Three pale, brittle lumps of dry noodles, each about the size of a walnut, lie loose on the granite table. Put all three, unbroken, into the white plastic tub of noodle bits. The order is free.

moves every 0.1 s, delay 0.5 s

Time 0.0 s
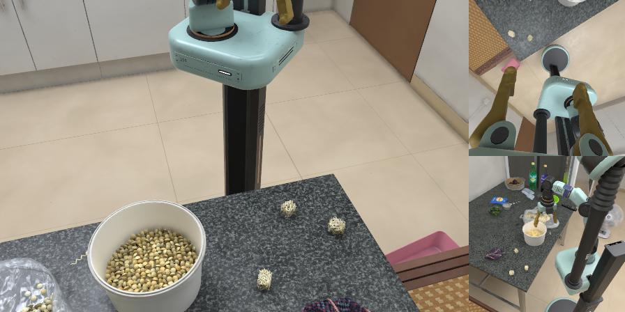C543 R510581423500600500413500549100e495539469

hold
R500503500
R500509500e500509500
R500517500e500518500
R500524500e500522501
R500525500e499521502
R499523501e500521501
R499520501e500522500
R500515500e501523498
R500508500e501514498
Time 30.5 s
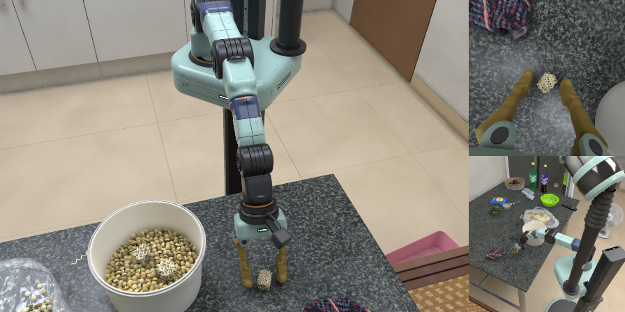C543 R516682361509591459401503484038e501606430

hold
R496491501500501500500
R492481502501502500500
R487472503502505499500
R484465504503509499500
R481459504504512499500
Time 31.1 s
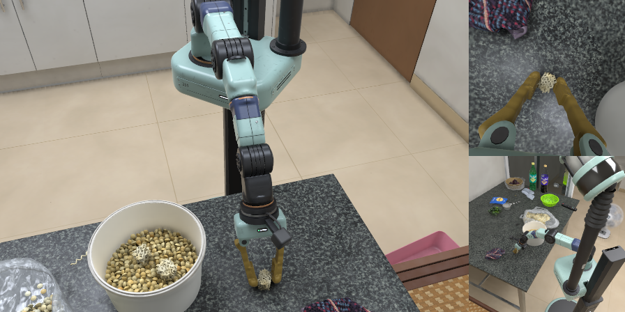C543 R516682361509591459401503484026e501606430

R479456505505514498500
R477456506505514498500
R475458506505514498500
R469464507505514499500
R462472508505514499500
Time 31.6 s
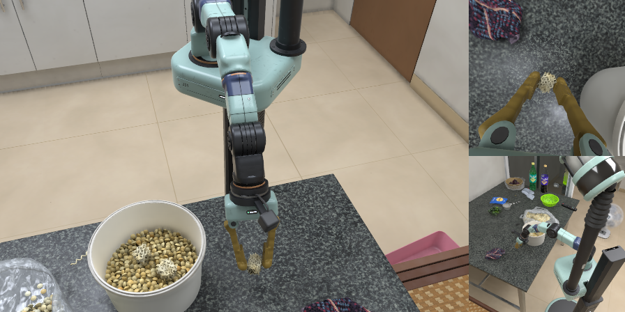C543 R511670362507591460400504492026e499595431

R457487510505514499500
R455503510505514498500
R461522509505514498500
R470535507505513499500
R481540505504512500500
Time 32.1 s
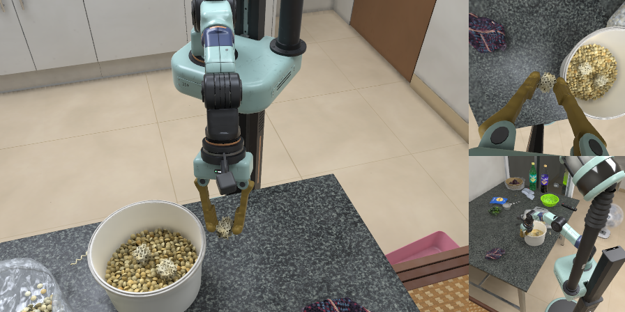C543 R496647365501595468402508520026e494584435

R488538503503511499500
R493531502502507499500
R495522501501503500500
R497514500
R498508500
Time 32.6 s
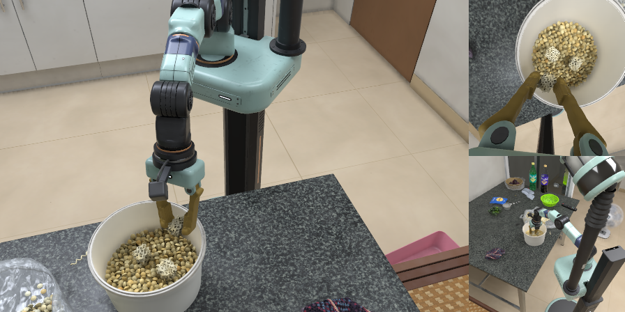C543 R477655370497597477411508544026e485587434

R499504501
hold
hold
hold
hold
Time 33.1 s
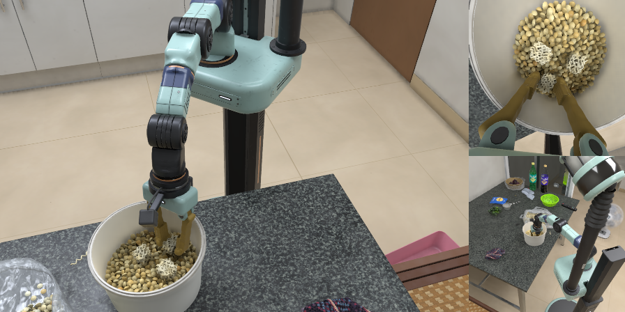C543 R474668370496598480415507552026e483596431

hold
hold
hold
hold
hold
